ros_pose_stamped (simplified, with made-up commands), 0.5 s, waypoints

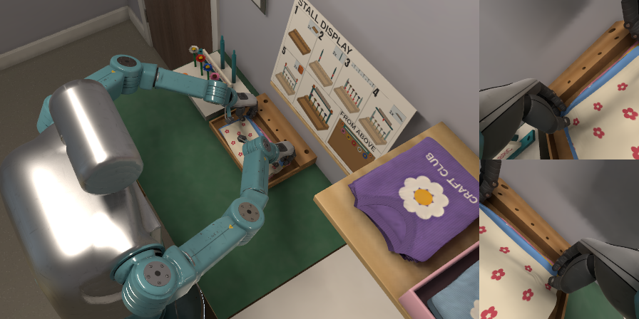R 617 40 40, 4 0 -100, 100 0 4, 12, tips 15 33 124, 21 60 125, 4 60 125. L 621 255 40, 4 0 -100, -100 0 -4, 12, tips 15 -33 124, 22 -60 126, 4 -60 126. Base. Camera 64 -550 1399, 28 42 -86, 85 -53 2
right_pose: {position: {x: 0.6166, y: 0.0401, z: 0.0397}, orientation: {x: 0.707, y: 0.707, z: 0.011, w: 0.014}}
right_gripper: {position: 0.0122}
right_thumb: {thumb_x: 0.0149, thumb_y: 0.0329, thumb_z: 0.1244}
right_index: {index_x: 0.0208, index_y: 0.0602, index_z: 0.1254}
right_middle: {middle_x: 0.0038, middle_y: 0.0600, middle_z: 0.1254}
left_pose: {position: {x: 0.6208, y: 0.2549, z: 0.0403}, orientation: {x: -0.706, y: 0.708, z: -0.015, w: 0.013}}
left_gripper: {position: 0.0122}
left_thumb: {thumb_x: 0.0150, thumb_y: -0.0331, thumb_z: 0.1244}
left_index: {index_x: 0.0218, index_y: -0.0604, index_z: 0.1261}
left_middle: {middle_x: 0.0038, middle_y: -0.0602, middle_z: 0.1256}
base: {forward: 0.0000, left: 0.0000, turn_left: 0.000}

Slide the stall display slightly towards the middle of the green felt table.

right_pose: {position: {x: 0.5868, y: 0.0281, z: 0.0764}, orientation: {x: 0.708, y: 0.707, z: 0.003, w: 0.004}}
right_thumb: {thumb_x: 0.0148, thumb_y: 0.0329, thumb_z: 0.1248}
right_index: {index_x: 0.0207, index_y: 0.0601, index_z: 0.1254}
left_pose: {position: {x: 0.5890, y: 0.2667, z: 0.0760}, orientation: {x: -0.706, y: 0.708, z: 0.000, w: 0.002}}
left_gripper: {position: 0.0125}
left_thumb: {thumb_x: 0.0147, thumb_y: -0.0334, thumb_z: 0.1246}
left_index: {index_x: 0.0208, index_y: -0.0604, index_z: 0.1251}
left_middle: {middle_x: 0.0037, middle_y: -0.0601, middle_z: 0.1256}
base: {forward: -0.0001, left: 0.0000, turn_left: 0.000}
